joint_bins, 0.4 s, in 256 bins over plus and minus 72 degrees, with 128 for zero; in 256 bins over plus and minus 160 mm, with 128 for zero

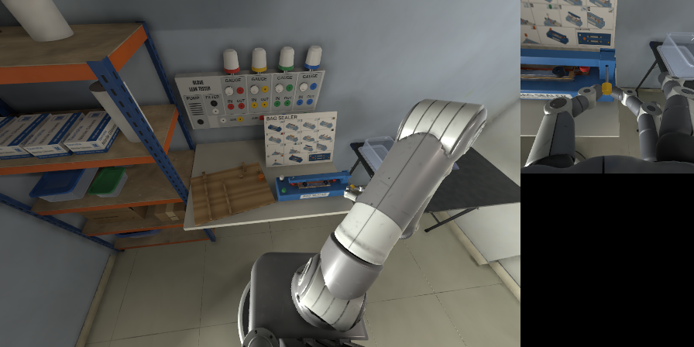R joints 33 42 -26 132 91 83 -97, 496 -288 957, 85 9 -52, 11 -99 0, 10, tips 0 -19 175, 30 94 176, 0 14 176, -30 94 176. Torso joints 821. Base. Camera 15 158 1683, 61 1 -79, 2 -100 0

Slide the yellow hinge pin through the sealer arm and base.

127 128 128 127 130 127 129 0 128 128 128 128 128 128 128 128 128 128 128 128 128 128 128 128
